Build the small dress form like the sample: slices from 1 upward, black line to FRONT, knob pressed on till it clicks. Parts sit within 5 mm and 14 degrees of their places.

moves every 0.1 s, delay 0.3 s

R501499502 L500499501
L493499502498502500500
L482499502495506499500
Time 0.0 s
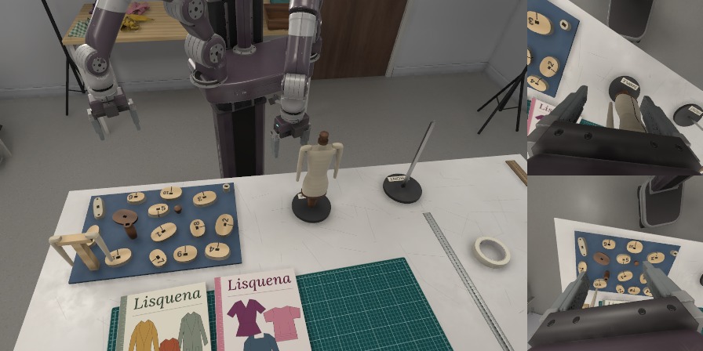C547 R391666450500600501589499545094e426561488 L520684452500600500589500545094e527578501

R500499501 L469504499491513499500
L459512495487520499500
L459521489484524500500
L465528482482526502500
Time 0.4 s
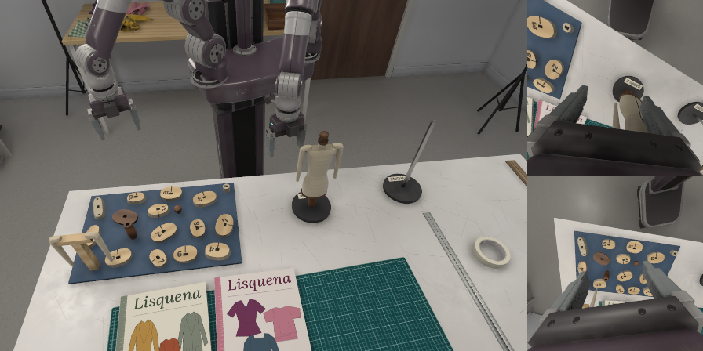C547 R392666450500600501589499545094e426561488 L515684451501600495592501539094e525578502

L473530478481526503500
L480529476481526503500
Re499502499 L484527475481525503500e494523478
L485526476482524503500e496527476
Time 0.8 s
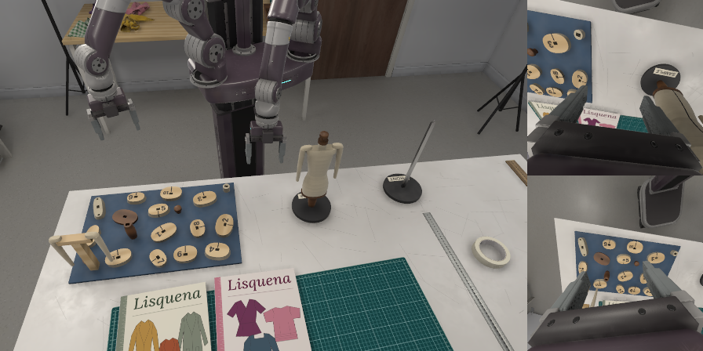C547 R391666450501600501589499545094e426561488 L499693445495596473600506505094e516582502

L485525478482523503500e499532479
L484524479481523503500e502536481
L487520483483519503500
L491514489487514503500
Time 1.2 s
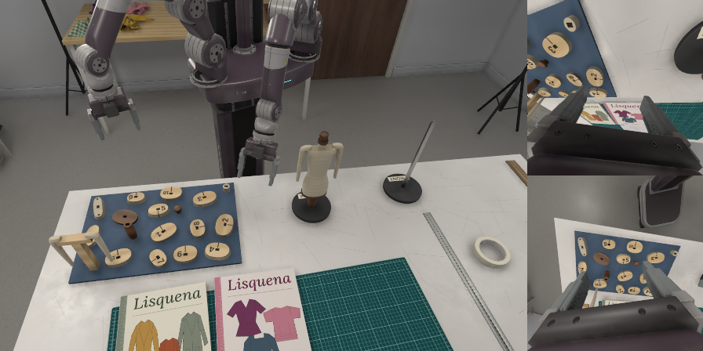C547 R391666450500600501589499545094e426561488 L491705435479587455595506469094e514592494

L495507494492508502500
hold
L501500501499501500500
L501500501
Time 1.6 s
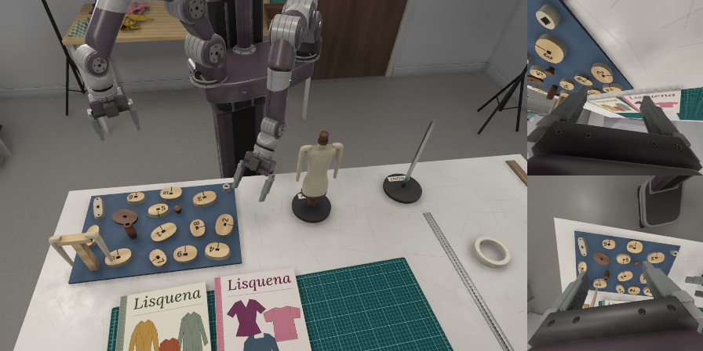C547 R391666450500600501589499545094e426561488 L486713429464575445584501446094e515605488

hold
hold
R501498502 L501498501
R501498503
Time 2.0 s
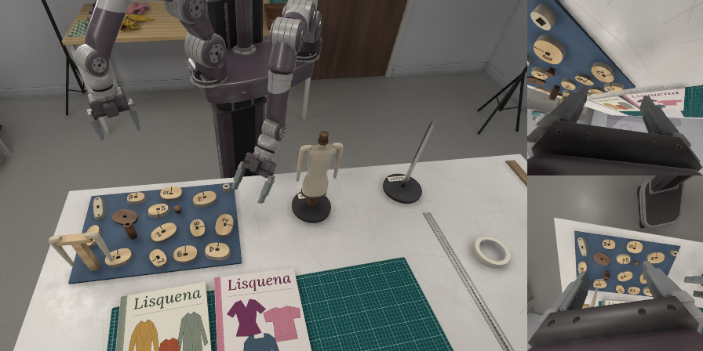C547 R391666450500600501589499545094e426561488 L486713428463574444583500445094e515607487

R501498503 L501498502
hold
hold
hold
B501499496
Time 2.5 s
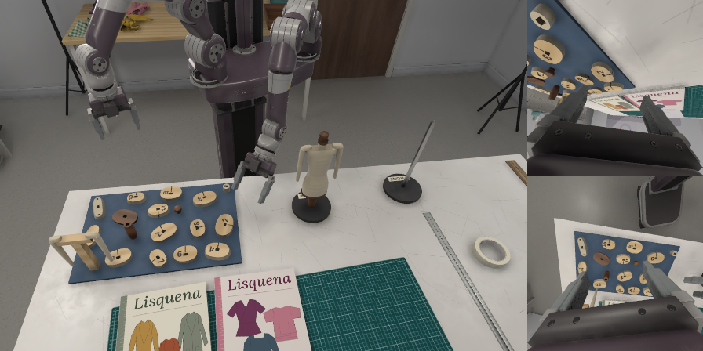C547 R392665450500600501589499545094e426561488 L486713428463574444583500445094e515606487

B503496486
B506493473
B509489459
B512486446
B514483436
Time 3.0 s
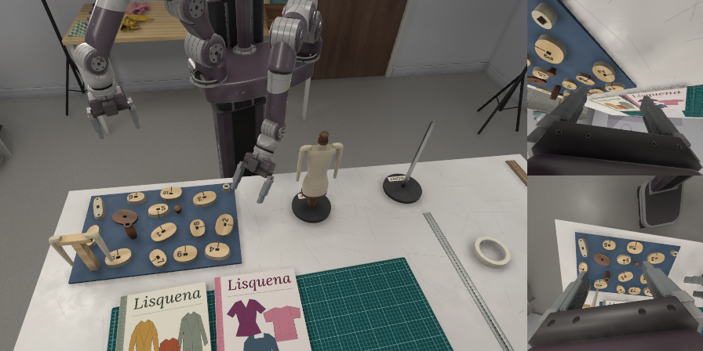C547 R390665451500600501590499544094e425561488 L484713428462574445582500443094e514606486

B516481429
B517479424
B517479421
B516479422
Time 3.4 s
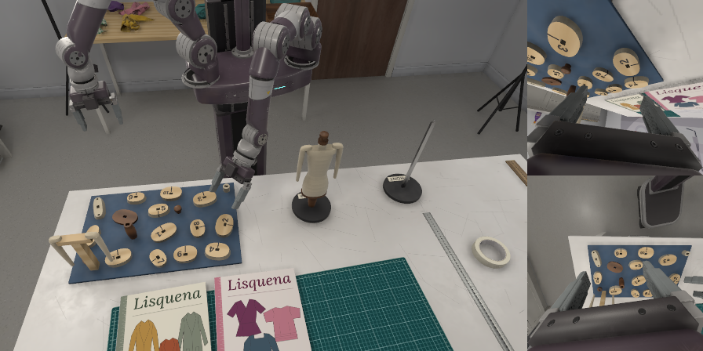C547 R373665460501600501595499530094e413561491 L463713423455574451573500432094e501606476

B516480425
B515482432
B513484441
B511487451
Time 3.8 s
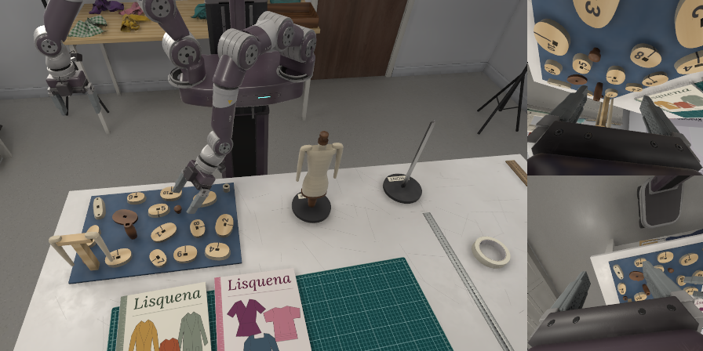C547 R351665477501600501600499508094e397561499 L430713421445575462557500418094e479606465

B508490463
B505494477
B502497490
hold
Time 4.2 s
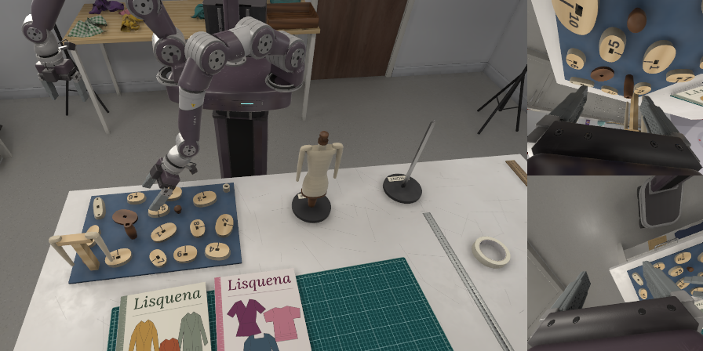C547 R336665494501600500600499491094e386561508 L404713426439575473541500409094e461606460

hold
hold
hold
hold
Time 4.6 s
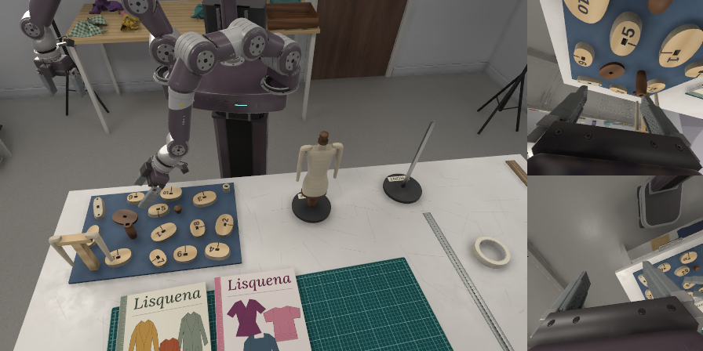C547 R333665499501600500599499486094e383560511 L398713428438574475537500407094e456606459

hold
hold
R502499501 L501499499500500500460
R502502498503498503500 L500502490500500500460
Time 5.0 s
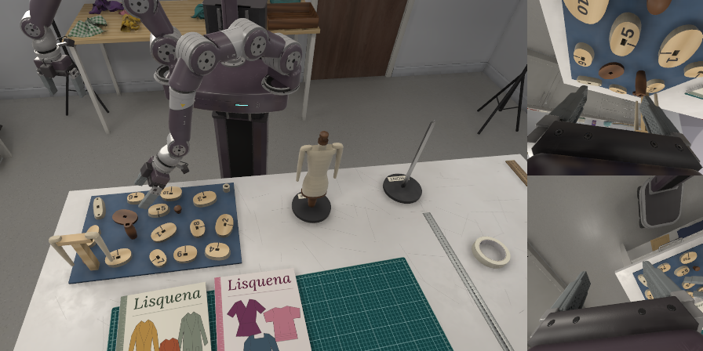C547 R333665499501600500599499486094e383561511 L398713428438574475537500407094e456606459

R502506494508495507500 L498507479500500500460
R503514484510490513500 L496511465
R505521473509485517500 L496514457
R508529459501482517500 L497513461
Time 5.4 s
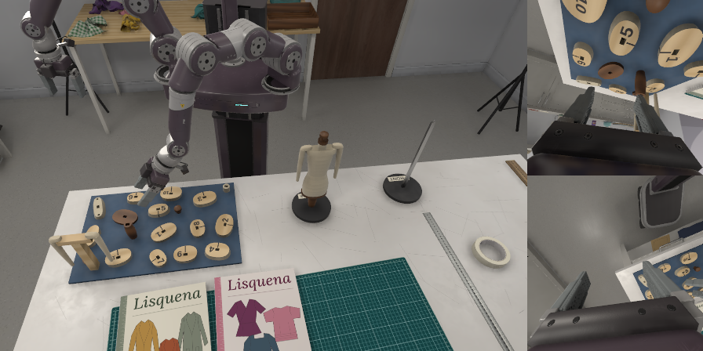C547 R333666499500600502599501487094e383561510 L398713426438575475537500407056e456607458

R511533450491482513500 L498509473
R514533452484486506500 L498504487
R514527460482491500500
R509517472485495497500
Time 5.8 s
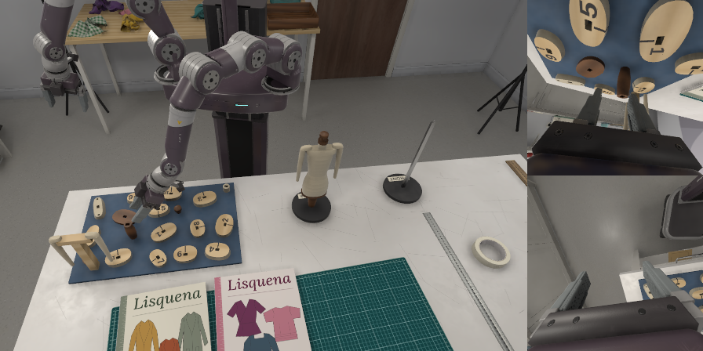C547 R335674488477597510597522507094e385563502 L396719411438575476537500407046e458617451

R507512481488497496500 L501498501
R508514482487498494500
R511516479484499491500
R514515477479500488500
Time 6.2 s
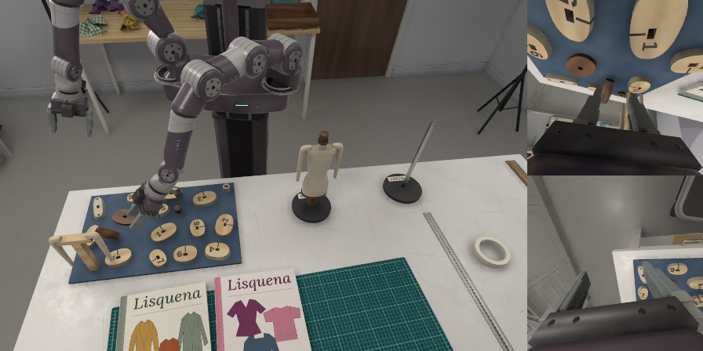C547 R339685471474596486595528516094e380567495 L396720407438575475537500407046e459620449

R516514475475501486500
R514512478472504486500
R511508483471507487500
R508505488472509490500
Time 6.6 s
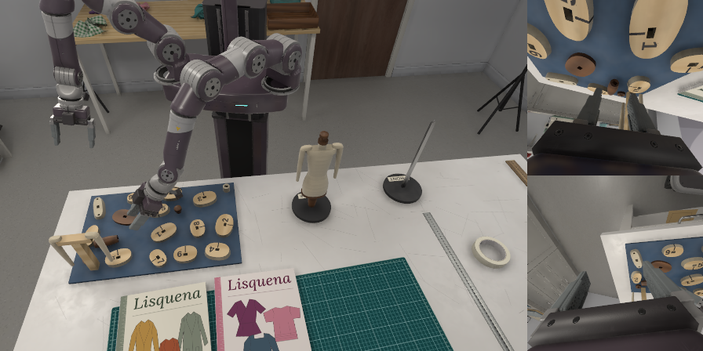C547 R343692462486593465597519512094e371572493 L396720407438575475537500407046e459620449

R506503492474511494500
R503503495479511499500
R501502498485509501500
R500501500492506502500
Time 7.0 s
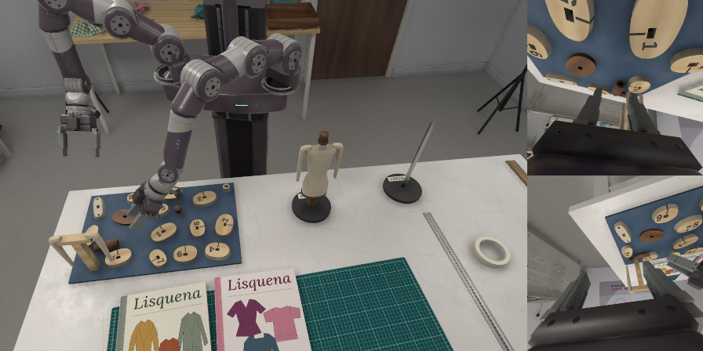C547 R348696454498574433600503499094e358584496 L396720407438575475537500407046e459620449

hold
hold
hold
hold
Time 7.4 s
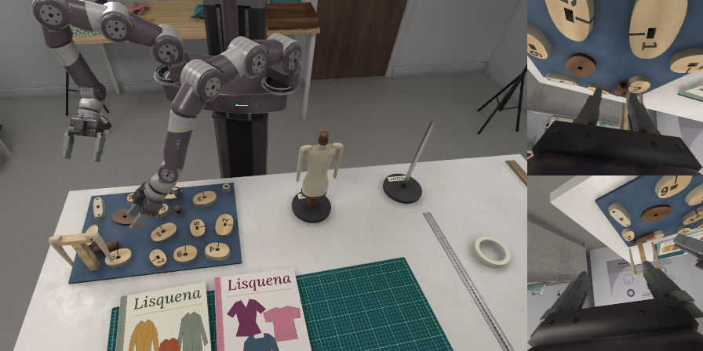C547 R349697452489558419599500487094e352594498 L396720407438575475537500407046e459620449

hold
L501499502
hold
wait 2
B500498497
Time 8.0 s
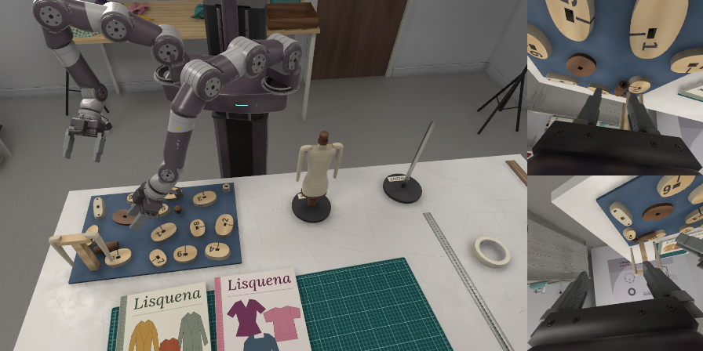C547 R349697452488558419599500486094e351595498 L396720407438575475537500407046e459620449

B502490485
B505477467
B507465450
B507458440
B507456438
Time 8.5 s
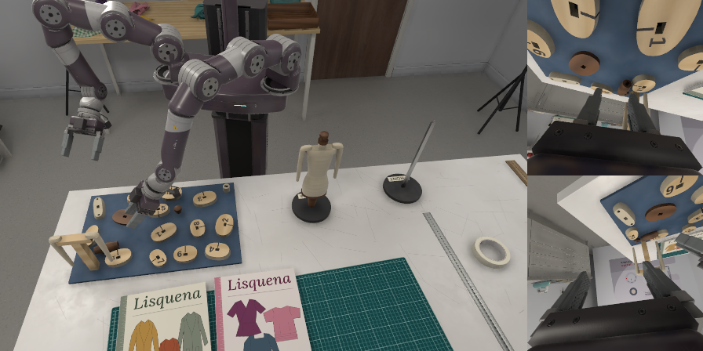C547 R345697455486558420599501483094e350595500 L391720409437574477535500406046e456620450

B507460444
B505470458
B503484476
hold
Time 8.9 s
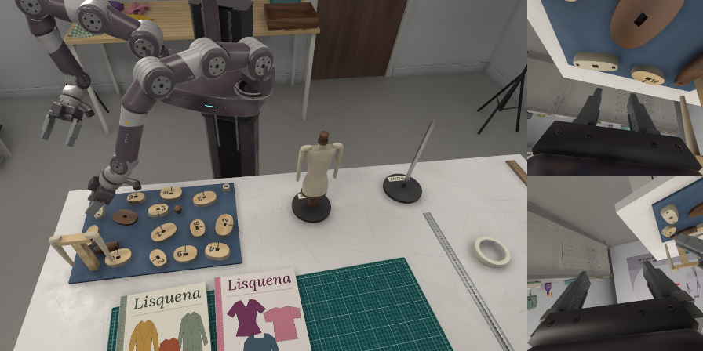C547 R315698477473558423594500467094e331595519 L353721424435575488519500402046e428620453

hold
L503499500500500501500
hold
L497500503
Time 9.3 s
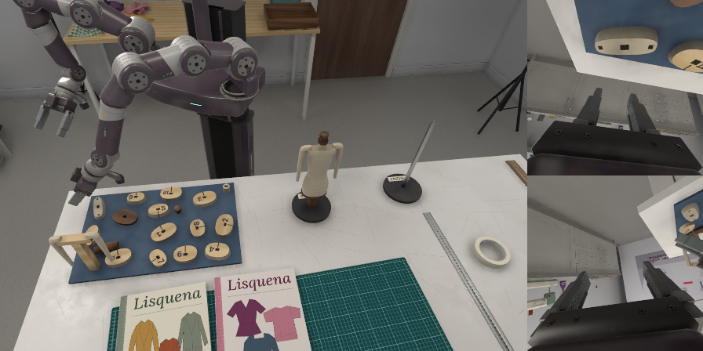C547 R308697486468558425592500461094e322594530 L342720431434575491513500401046e413619455

hold
hold
hold
L510500491500499501500
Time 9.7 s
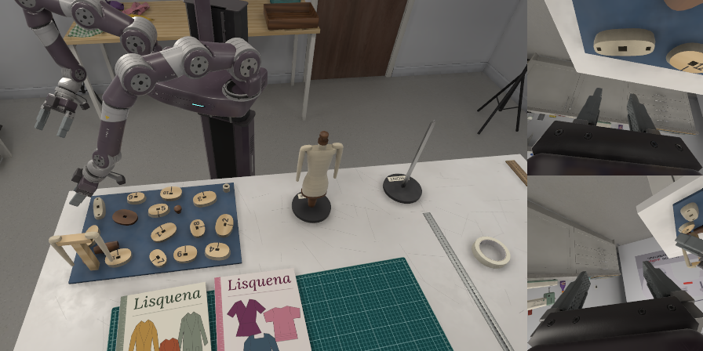C547 R308697486468558425592500461094e322595530 L342720431434574491513500401046e414620456

R501499501 L517501482501498501500
L527502469501496500500
L535503458500494500500
L541504452500493500500
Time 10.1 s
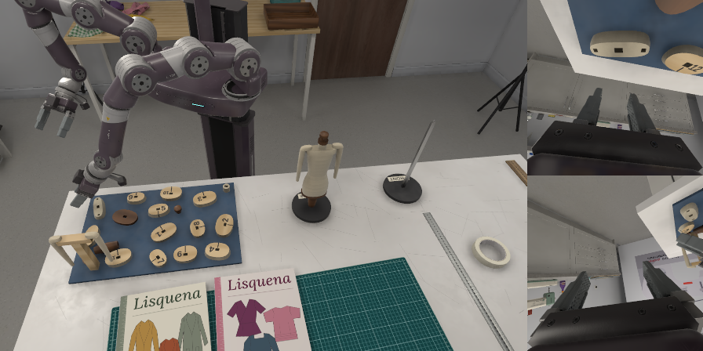C547 R308697486468558425592500461094e322595530 L344721428433574491514500401046e414620455

L544504450500492500500
L543504452500492500500
L540505456499492500500
L531505466499494500500
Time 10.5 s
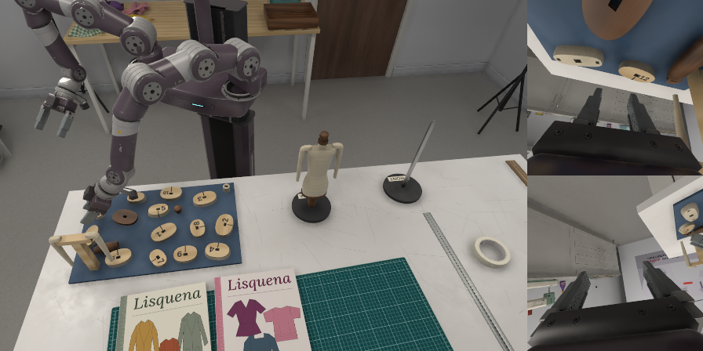C547 R308697486468558425592500461094e322595530 L358722411434574486522501402046e422620445

L521505477499495500500
L511502488
hold
L501499500
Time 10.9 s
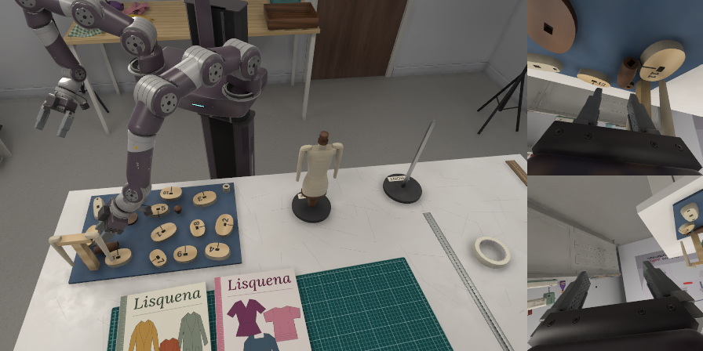C547 R308697486468558425592500461094e322595530 L373725394436574480531501405046e432622435

hold
L500500501
L496505500
L491511500
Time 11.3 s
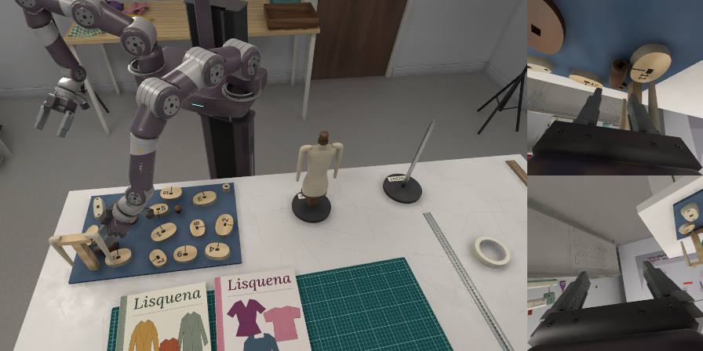C547 R308697486468558425592500461094e322595530 L375725392436574478533500405046e433623433

L488517498500500499500
L488520498500500499494
L490518497
L493515498499500501497
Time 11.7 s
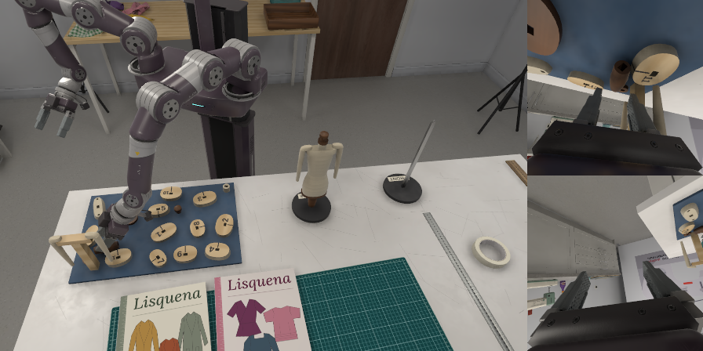C547 R308697486468558425592500461094e322595530 L372729392436574478533500405046e432626434

L497508499
hold
L501498500500500500500
L501499501500500500494
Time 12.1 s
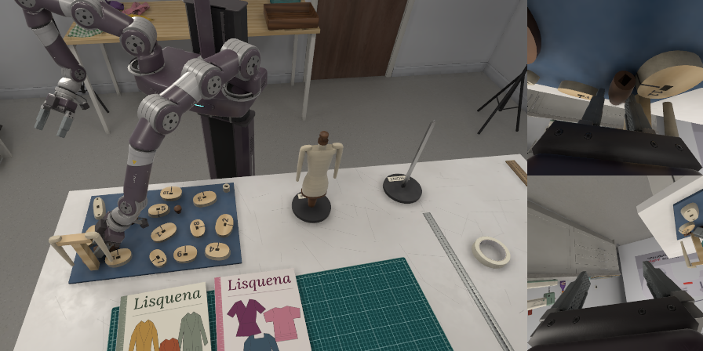C547 R308697486468558425592500461094e322595530 L368736391437574478532500405038e431637435

hold
L501499501500500500494
hold
L502497501500500500494
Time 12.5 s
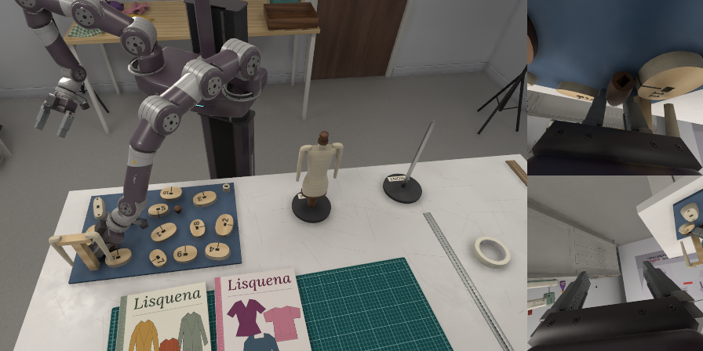C547 R308697486468558425592500461094e322595530 L367737391437574478532500405032e430638435

L504490502
L505483503500502500494
L508483506500508500500
L512489510500514500500
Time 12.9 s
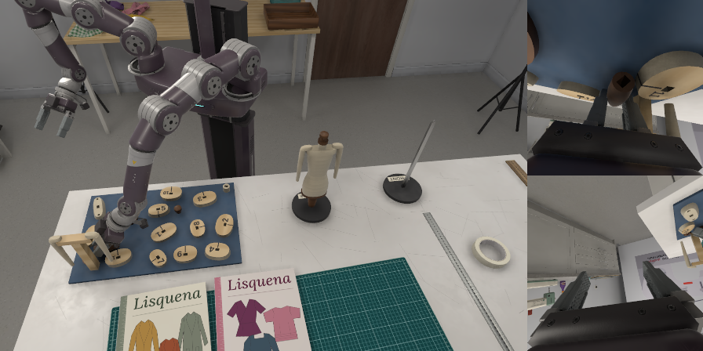C547 R308697486468558425592500461094e322595530 L367736391437574478532500405029e430637435

L514493512500517500500
L514496512501518500500
L513497512501518500500
L513498512500518500500
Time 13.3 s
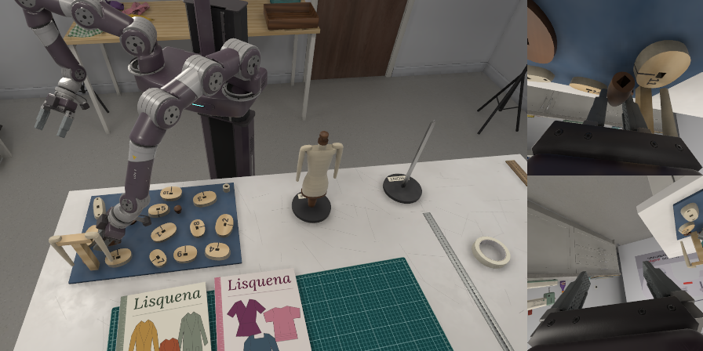C547 R308697486468558425592500461094e322595530 L371730394435574486520499402029e432631433

L513499512500517501500
L514500512500517501500
L514501511500518500500
L513501510500518500500
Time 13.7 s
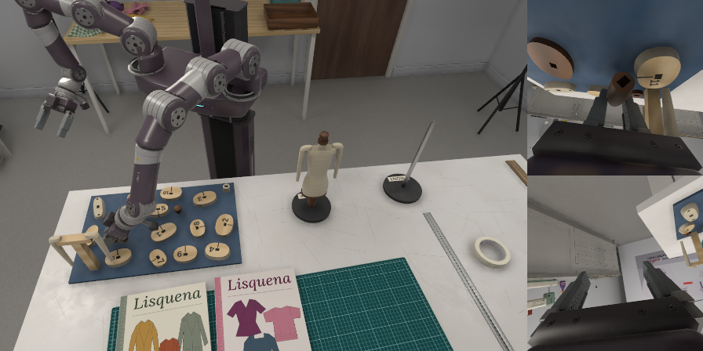C547 R308697486468558425592500461094e322595530 L376730398433575503495499400029e436630430

L513502511501517500500
L513502511501517500500
L514506510500516500500
L513509509500515500500
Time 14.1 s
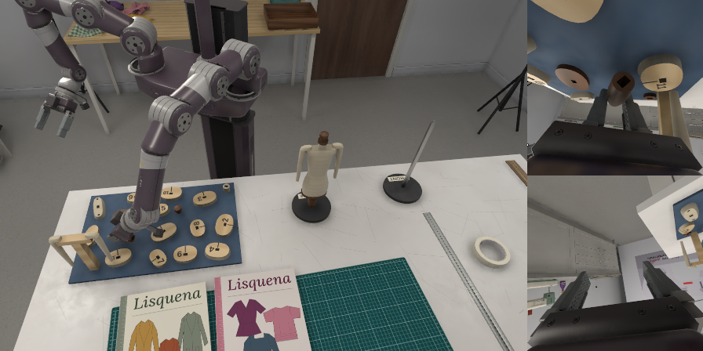C547 R308697486468558425592500461094e322595530 L381730402436574520470499405029e440633428

L509512506500509500500
L504512503500504500500
L501507502
L501502501499500500517
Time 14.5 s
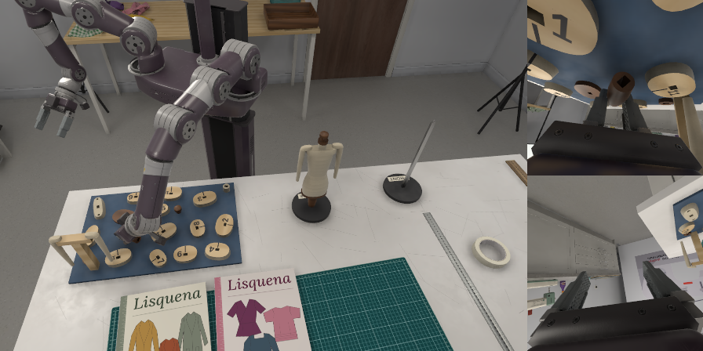C547 R308697486468558425592500461094e322595530 L386734406442574534450500414029e442638427

hold
hold
hold
hold
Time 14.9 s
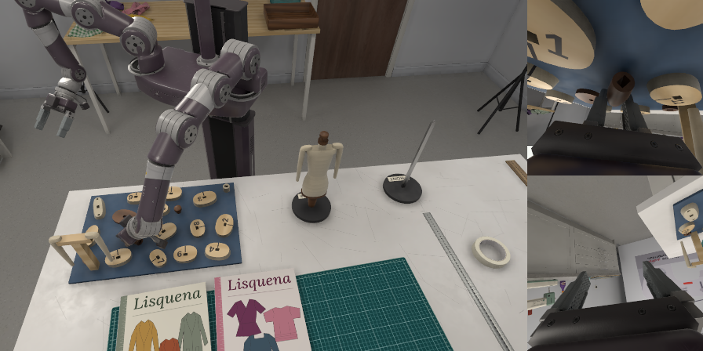C547 R308697486468558425592500461094e322595530 L386737407443575534448500414043e442642427

hold
L501499501500500500514
hold
hold
hold
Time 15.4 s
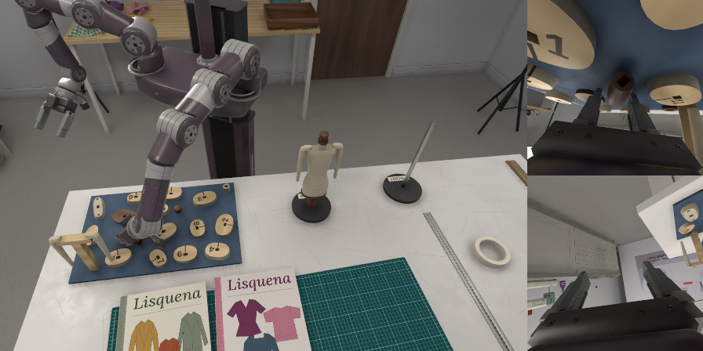C547 R308697486468558425592500461094e322595530 L386737406443575534448500414059e442642427

L503493499
L508483496
L511475494502497501500
L511472494505493502500
L507474496509487503500
